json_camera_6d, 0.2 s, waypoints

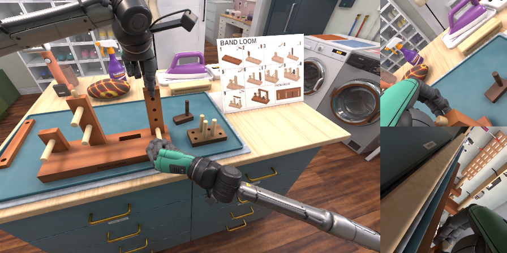R -85 49 495, -35 -58 73, -94 22 -28, 4, tips 15 38 124, 24 56 125, 6 59 125, -11 43 56, -22 42 51. L -108 -104 459, 0 76 65, 27 62 -74, 14, tips 15 -31 124, 23 -60 125, 6 -60 125, -11 -43 56, -22 -42 51. Base. Head -4 33. Camera 417, 1 -76 -65
{"right": {"position": [-0.085, 0.049, 0.495], "rotation": [-0.001, 0.784, 0.620, -0.936, 0.217, -0.276], "gripper": 0.004, "thumb": [0.015, 0.038, 0.124], "index": [0.024, 0.056, 0.125], "middle": [0.006, 0.059, 0.125], "ring": [-0.011, 0.043, 0.056], "little": [-0.022, 0.042, 0.051]}, "left": {"position": [-0.108, -0.104, 0.459], "rotation": [0.963, -0.174, 0.207, 0.270, 0.622, -0.735], "gripper": 0.014, "thumb": [0.015, -0.031, 0.124], "index": [0.023, -0.060, 0.125], "middle": [0.006, -0.060, 0.125], "ring": [-0.011, -0.043, 0.056], "little": [-0.022, -0.042, 0.051]}, "base": [0.000, 0.000, 0.000], "head": [-0.067, 0.577]}

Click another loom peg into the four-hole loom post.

{"right": {"position": [-0.085, 0.044, 0.501], "rotation": [0.000, 0.784, 0.620, -0.937, 0.217, -0.274], "gripper": 0.000, "thumb": [0.017, 0.059, 0.115], "index": [0.021, 0.045, 0.120], "middle": [0.005, 0.048, 0.120], "ring": [-0.011, 0.043, 0.055], "little": [-0.021, 0.041, 0.051]}, "left": {"position": [-0.108, -0.101, 0.461], "rotation": [0.963, -0.172, 0.207, 0.270, 0.620, -0.737], "gripper": 0.000, "thumb": [0.017, -0.054, 0.116], "index": [0.021, -0.048, 0.121], "middle": [0.005, -0.049, 0.120], "ring": [-0.011, -0.043, 0.055], "little": [-0.021, -0.041, 0.052]}, "base": [0.000, 0.000, 0.000], "head": [-0.067, 0.577]}
